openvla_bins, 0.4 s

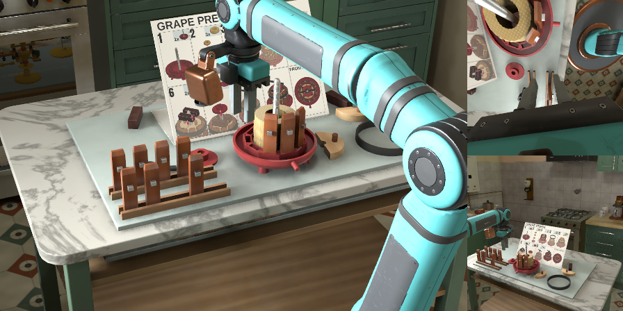R 18 -88 1561, 0 85 52, 61 41 -67, 32. Camera 914, 1 -86 -52

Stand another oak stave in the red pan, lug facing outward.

74 157 103 128 162 149 74
